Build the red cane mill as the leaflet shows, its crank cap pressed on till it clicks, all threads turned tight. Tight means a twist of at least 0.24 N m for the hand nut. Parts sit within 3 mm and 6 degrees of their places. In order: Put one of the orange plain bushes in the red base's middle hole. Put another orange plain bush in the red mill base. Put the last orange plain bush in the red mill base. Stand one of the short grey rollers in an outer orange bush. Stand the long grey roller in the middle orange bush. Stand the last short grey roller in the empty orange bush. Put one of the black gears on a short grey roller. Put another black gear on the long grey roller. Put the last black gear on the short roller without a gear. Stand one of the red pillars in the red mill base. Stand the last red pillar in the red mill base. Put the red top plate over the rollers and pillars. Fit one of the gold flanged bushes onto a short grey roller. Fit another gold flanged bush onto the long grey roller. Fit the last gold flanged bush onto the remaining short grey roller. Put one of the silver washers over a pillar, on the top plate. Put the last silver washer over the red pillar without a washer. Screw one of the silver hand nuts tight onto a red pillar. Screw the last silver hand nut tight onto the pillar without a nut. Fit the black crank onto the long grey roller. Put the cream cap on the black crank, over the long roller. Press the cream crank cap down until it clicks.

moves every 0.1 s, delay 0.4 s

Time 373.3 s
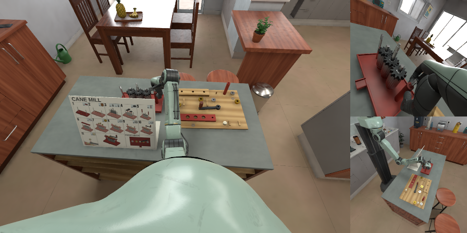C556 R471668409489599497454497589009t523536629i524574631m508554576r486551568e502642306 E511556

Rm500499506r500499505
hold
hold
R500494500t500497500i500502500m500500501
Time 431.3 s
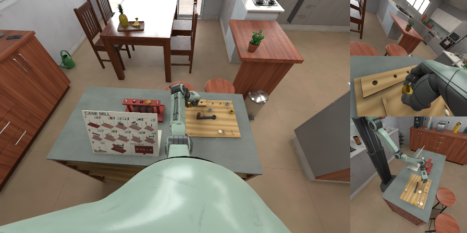C556 R523698415500600501579499561022t520536648i532577650m506577650r486551568e504642306 E511556

R456476498499484500500
R456476498499484500500
R455477498500485501500
R455478498500485501500
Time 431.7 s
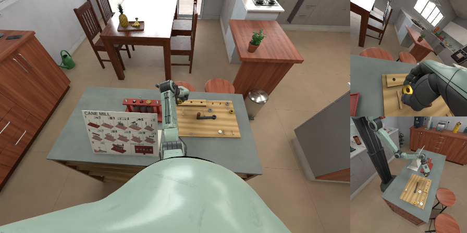C556 R506688414500600500565499576022t520536648i532577650m506577650r486551568e499644303 E511556

R455479498499485501500
R455478498500485501500
R454479497500485500500
R454482497500485500500
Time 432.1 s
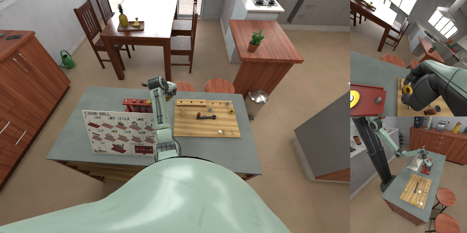C556 R484677412500600500543500590022t520536648i532577650m506577650r486551568e492644302 E511556

R455484498500486501500
R457487498500487501500
R464494498500492500500t502536485i495479492r500501500
R474501499500497501500
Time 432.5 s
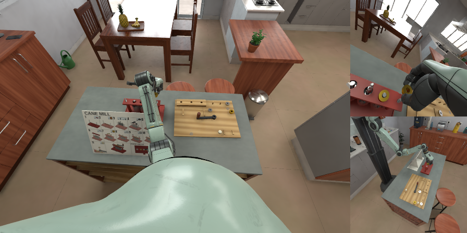C556 R463668411501600500520500598022t520536648i532577650m506577650r486551568e486641304 E511556

R486507499500499501500
R496509500
R500507500
R501504500
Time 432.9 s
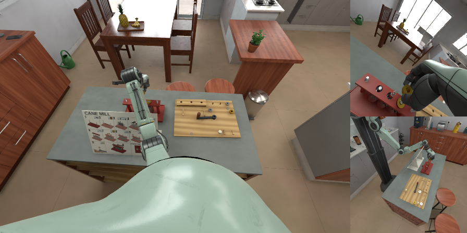C556 R446664410501600500505500600023t520536648i531577650m506577650r486551568e480638306 E511556

hold
hold
R500500499
hold
